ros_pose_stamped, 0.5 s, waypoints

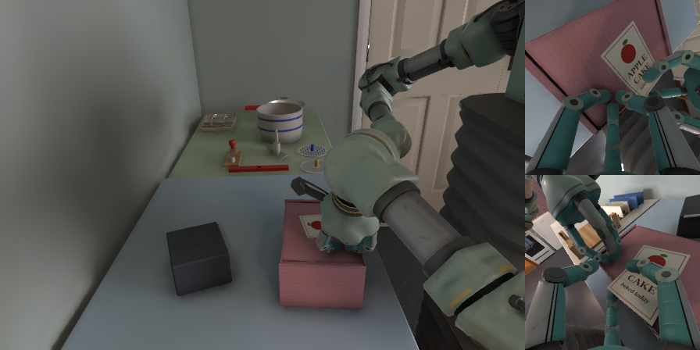R 400 -15 125, 48 81 -34, 38 -54 -75, 46, tips 0 -31 147, 27 16 147, -27 15 147. L 437 39 114, -4 -50 -87, -7 -86 50, 11, tips 0 14 146, 11 -6 146, -12 -6 146. Base. Camera 553 559 509, 4 -90 -44, -100 -2 -5
right_pose: {position: {x: 0.3999, y: -0.0151, z: 0.1251}, orientation: {x: -0.818, y: -0.045, z: -0.319, w: 0.477}}
right_gripper: {position: 0.0463}
right_thumb: {thumb_x: 0.0000, thumb_y: -0.0310, thumb_z: 0.1465}
right_index: {index_x: 0.0270, index_y: 0.0157, index_z: 0.1468}
right_middle: {middle_x: -0.0271, middle_y: 0.0154, middle_z: 0.1468}
left_pose: {position: {x: 0.4366, y: 0.0394, z: 0.1136}, orientation: {x: 0.966, y: -0.036, z: -0.010, w: 0.257}}
left_gripper: {position: 0.0107}
left_thumb: {thumb_x: 0.0000, thumb_y: 0.0136, thumb_z: 0.1465}
left_index: {index_x: 0.0115, index_y: -0.0058, index_z: 0.1460}
left_middle: {middle_x: -0.0120, middle_y: -0.0062, middle_z: 0.1464}
base: {forward: 0.0000, left: 0.0000, turn_left: 0.000}

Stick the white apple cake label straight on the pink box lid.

right_pose: {position: {x: 0.4003, y: -0.0153, z: 0.1281}, orientation: {x: -0.818, y: -0.045, z: -0.319, w: 0.477}}
right_gripper: {position: 0.0255}
right_thumb: {thumb_x: 0.0000, thumb_y: -0.0190, thumb_z: 0.1465}
right_index: {index_x: 0.0160, index_y: 0.0097, index_z: 0.1468}
right_middle: {middle_x: -0.0161, middle_y: 0.0094, middle_z: 0.1468}
left_pose: {position: {x: 0.4362, y: 0.0391, z: 0.1108}, orientation: {x: 0.966, y: -0.036, z: -0.011, w: 0.257}}
left_gripper: {position: 0.0164}
left_thumb: {thumb_x: 0.0000, thumb_y: 0.0136, thumb_z: 0.1470}
left_index: {index_x: 0.0135, index_y: -0.0130, index_z: 0.1490}
left_middle: {middle_x: -0.0130, middle_y: -0.0093, middle_z: 0.1474}
base: {forward: 0.0001, left: -0.0001, turn_left: 0.000}
